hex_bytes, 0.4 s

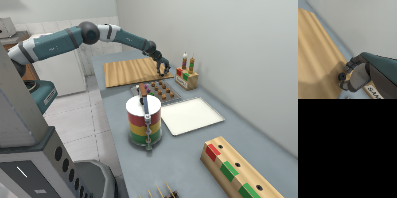R 86 494 1005, 0 100 0, 83 0 55, 34, tips 15 23 124, 23 71 125, 6 72 125. Base. Camera 1382, -1 58 81, 100 2 0

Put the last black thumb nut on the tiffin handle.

800802872800800800A69800800800800800800800800800800800800
